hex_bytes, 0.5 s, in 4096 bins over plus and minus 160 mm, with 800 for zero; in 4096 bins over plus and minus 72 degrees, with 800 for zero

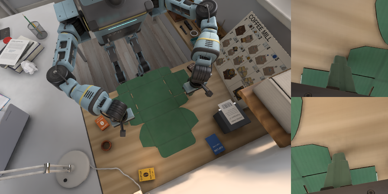R -154 791 199, 0 100 0, -91 0 -41, 0. L 210 788 362, -1 100 -1, -91 -2 -41, 0. Base. Camera 816, -5 91 40, 100 6 0

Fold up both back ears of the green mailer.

7FD7FB90F8027F3801FF27F5804902800800800FFF800800800
